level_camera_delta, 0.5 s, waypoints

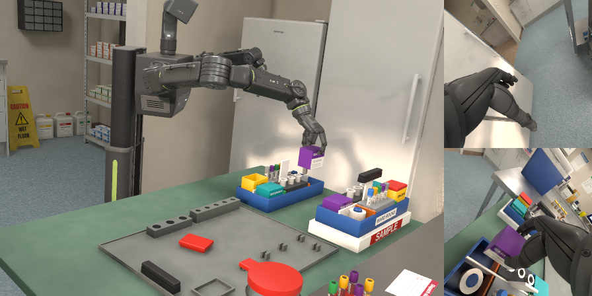R 339 389 1495, 0 100 -1, 70 -1 -71, 49, tips 13 9 104, 20 70 105, 5 71 105, -8 35 47, -18 35 42. L 250 323 2165, 0 100 0, -99 0 16, 81, tips 13 10 103, 18 -89 104, 3 -90 105, -11 -90 102, -24 -88 86. Base. Camera 552, 2 27 96, 100 -9 0

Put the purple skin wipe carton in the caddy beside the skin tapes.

R505539514500499500485t500509500i500495500m500495499r500499501l500500500 L500500499 B500500500
